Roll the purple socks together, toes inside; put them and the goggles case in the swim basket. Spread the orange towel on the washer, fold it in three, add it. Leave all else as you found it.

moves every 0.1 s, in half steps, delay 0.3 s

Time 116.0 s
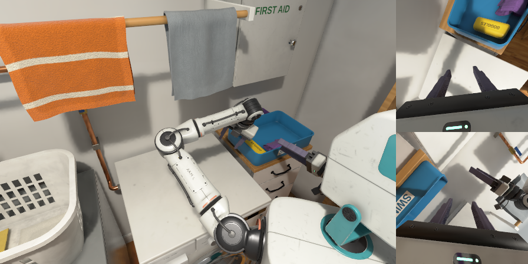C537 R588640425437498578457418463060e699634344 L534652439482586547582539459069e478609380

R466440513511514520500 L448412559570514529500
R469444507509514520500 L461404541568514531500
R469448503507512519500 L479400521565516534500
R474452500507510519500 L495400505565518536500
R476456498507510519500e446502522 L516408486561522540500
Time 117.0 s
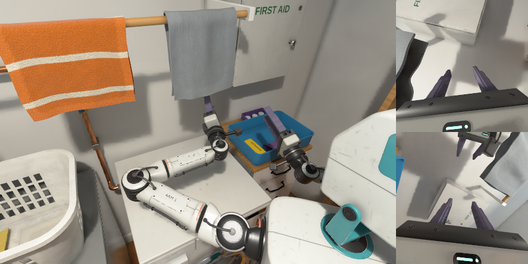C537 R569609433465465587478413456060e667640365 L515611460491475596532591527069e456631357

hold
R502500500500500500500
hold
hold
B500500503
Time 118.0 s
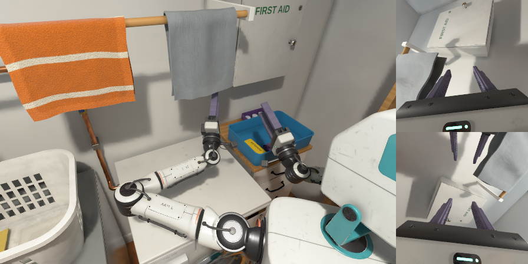C537 R564604432470461587485412455060e659641368 L520604452510454588515588545069e452636350

L498500498 B500500559
B500500566
R498500500 L498500500500498502500 B500500572
B500500576
L498500500500500500500 B500500578
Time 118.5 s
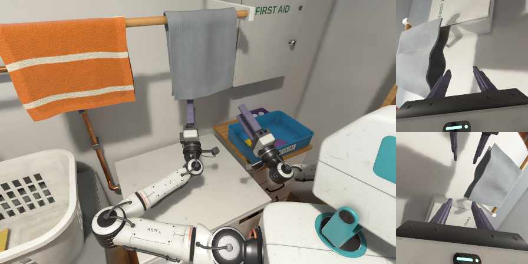C537 R539604426454461580493412453060e646641380 L492604438493454588507588547069e445636327

B500500579
B500500578
B500500575
B500500571
L502498500 B500500565
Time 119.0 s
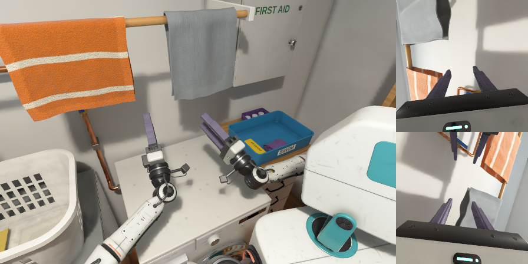C537 R503604409433461563507412453060e619641395 L454604406468454583492588546069e442636287

B500500558
B500500550
B500500542
R502500502 L502500502 B500500531
B500500520
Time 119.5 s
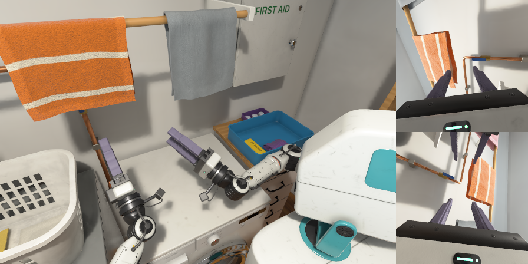C537 R478604386420461545518412456060e592641401 L431604371448454572481588543069e449636252

B500500509
R502500502 L499500504
hold
hold
L500500498
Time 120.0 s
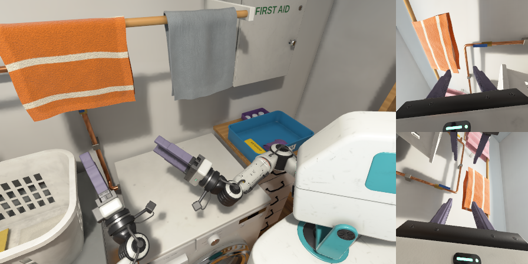C537 R470604377416461538522412458060e582641402 L425604358442454568478588541069e454636238

hold
hold
hold
R472470514504498501500 L472472508504498501491
R443442526510496502500 L443442515510498502500
R430430532512496502500 L430432520512498502500
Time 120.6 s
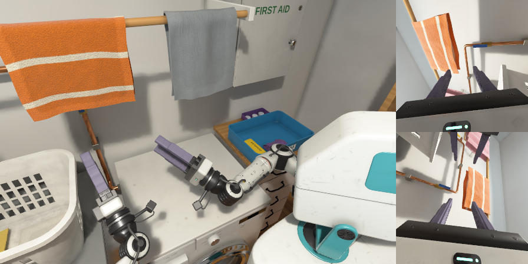C537 R471604377416461538522412458060e582641402 L425604359442454568478588541069e454636239

R433432530510496502500 L433432516510496502500
R435432530510496504500 L437432516510496502500
R439436531510496504500e472460473 L440438521510496502500
R452452535506498501500 L453454529506498501500
R470466538 L470468534
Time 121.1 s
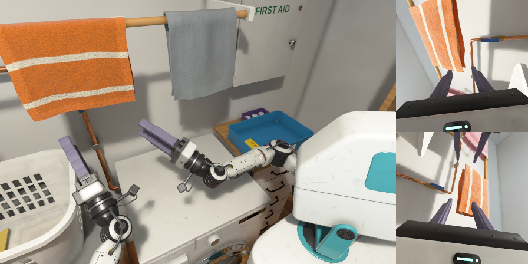C537 R457591384416457533524415453060e578633399 L412591363442448563476585547060e451632245

R480472537 L481474533e492476537
R483474532 L483474532e495474534
R486470522 L486470522
R492466515 L491468517500500500500
R491468517 L493468517
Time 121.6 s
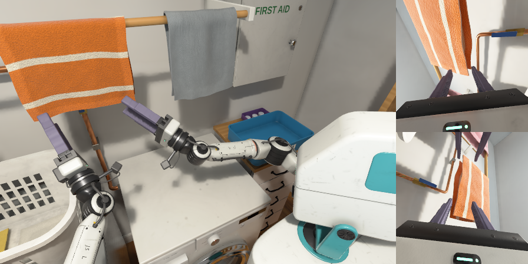C537 R446578393416455530526418449060e573626394 L401579371441445559474582551060e448626256

R491476519 L491476519
R494488515 L494488515
hold
hold
hold
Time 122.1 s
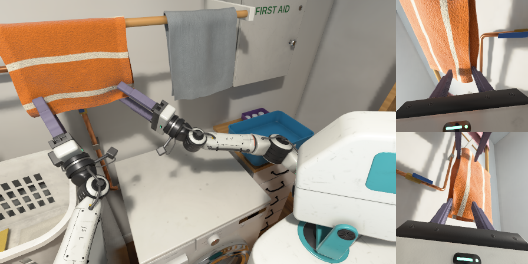C537 R443571399416455530526418449060e571622392 L398571376441445559474582551060e447621263

hold
hold
hold
hold
R500500502500500500460 L498500500500500500460
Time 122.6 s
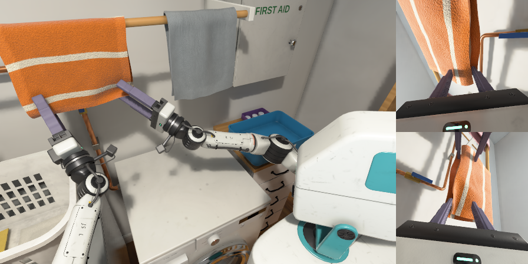C537 R443570400416455530526418449060e571621391 L398570377441445559474582551060e447621264

R500498502500500500460 L498500498500500500490
R500498502500500500460 L498500498500500500490
R502498500 L498498498500500500490
R500498500500500500460 L498498500500500500490
R500500500502500500468 L500498502500500500490
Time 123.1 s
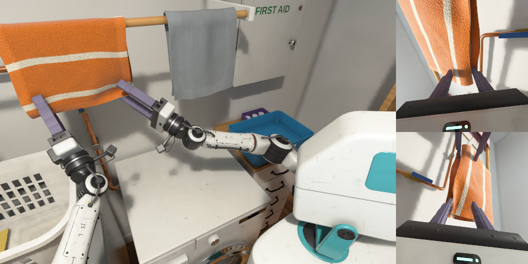C537 R443570400416455530526418449060e571621391 L397570377441445559474582551060e447621264

R498500498 L502500502500500500490
L504500503500500500490
R500500498 L502500500500500500490
L500500500500500500490
L500500500500500500490
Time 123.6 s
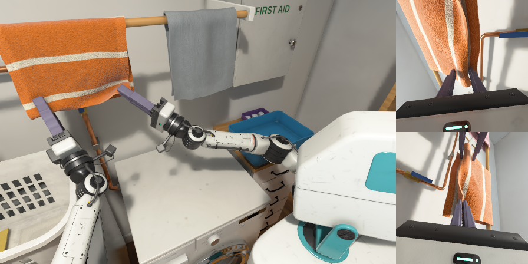C537 R443570400416455529526418448003e571621391 L397570377441445559474582551040e447621264

L500500500500500500490
L500500500500500500490
L500500500500500500495
L500502500500500500495
hold
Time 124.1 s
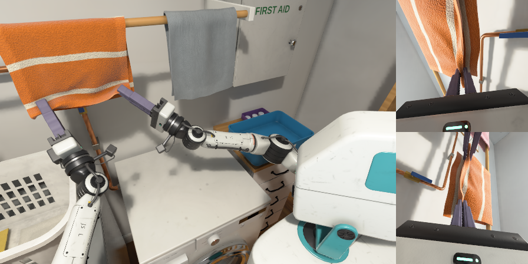C537 R443570400416454529526418448003e571621391 L397570377441445559474582551011e447621264

hold
hold
L500500500500500500490
hold
hold
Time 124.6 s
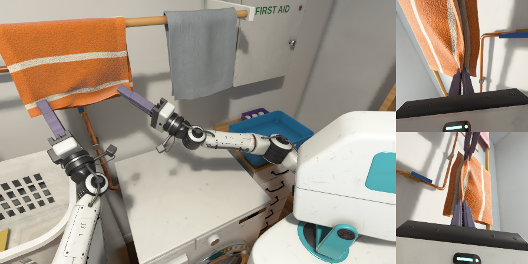C537 R443570400416454529526418448003e571621391 L398570377441445559474582551005e447621264

hold
hold
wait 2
R534498467490500496500 L532500466491500495500
R569498432481500491500e544462531 L567502432481502491500
R586498414478502488500e545454525 L587498412477504490500
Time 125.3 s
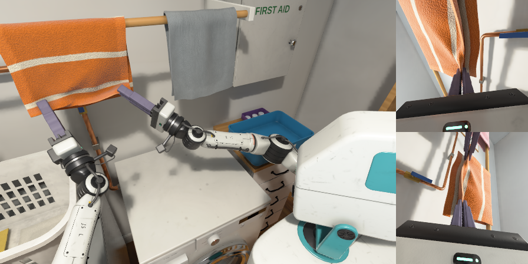C537 R443570400416454529526418448003e571621391 L398570377441444559474582551004e447621264

R585504420478502488500e536458516 L587502420477504490500
R590506443478502488500 L592508441477506490500
R603504461478502488500 L605508462477508492500
R618502482479504489500 L620508484479510493500
R627502502479504491500 L627512502479512493500
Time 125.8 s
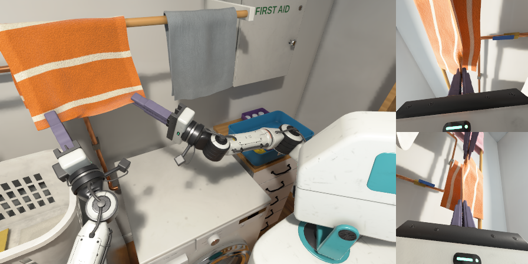C537 R459570383413465536520410461003e580613397 L414570360439458567480590539004e452626246

R632502512479504491500 L630512510477514492500
R631502514479506491500e577480526 L630512512477514492500e501438522
R627502514479506491500 L627512514479514493500e503428531
R625502515479506491500 L623512515479516491500e506426539
R622504521479508489500 L619514518479516491500e506428550
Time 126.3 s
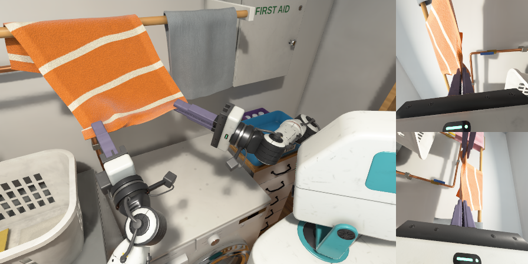C537 R491571379412480543511403478003e596609405 L446573356444476580489597522004e453624243

R619504518479508489500 L617514516479516491500e512426551
R610504507478506488500 L608514507478516488500e520430544
R600506493476504488500 L596514493478512488500e520438542
R581510472474504486500e547454481 L580516470476508486500e519450533
R564516453472504486500e550436465 L562518451472504484500e518460525
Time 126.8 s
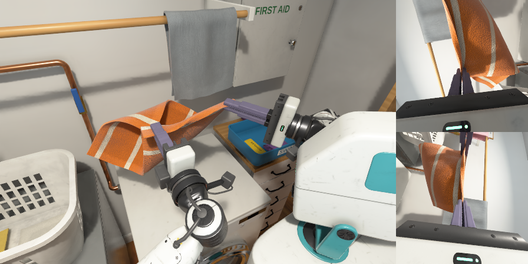C537 R524572382413496549502400495003e616605409 L479576359455495589498600504004e455604254

R554518440470502483500e549432457 L552518439470502483500e524462514
R550518441472500484500e545442458 L548518439470500485500
R532510462481500489500e528466474 L528512462481500491500
R510504487492500497500 L508506487
hold
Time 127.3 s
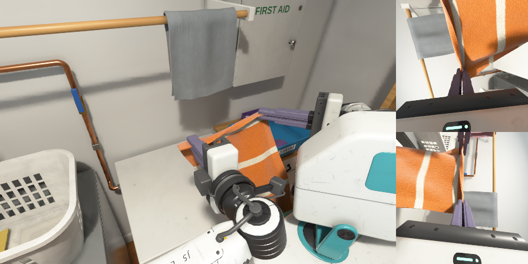C537 R545575373415518550490402520003e630593403 L500581350463522590510598480004e461591262

hold
hold
hold
hold
hold
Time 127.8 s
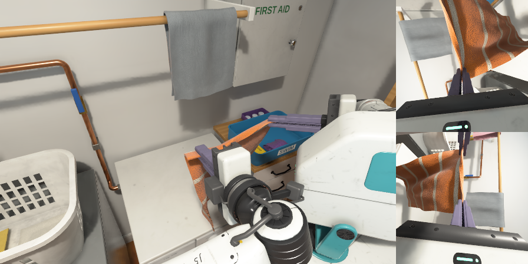C537 R549576368416526548486405527003e633589399 L504582345464530588513595473004e463588262

hold
hold
hold
hold
hold
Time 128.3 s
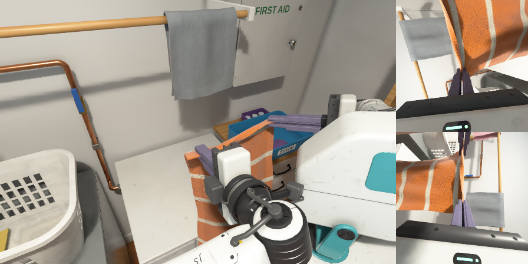C537 R549576368416526548486405527003e633589399 L504582345463530588514595473004e463588262

hold
hold
hold
hold
hold
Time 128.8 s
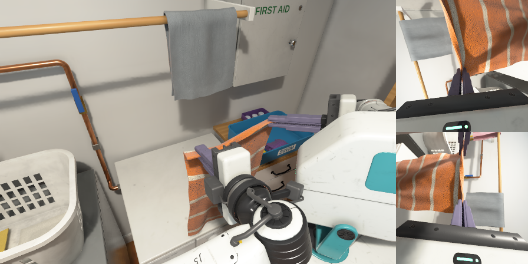C537 R549576368416526548486405527003e633589399 L504582345463530588514595473004e463588262

hold
hold
hold
hold
hold
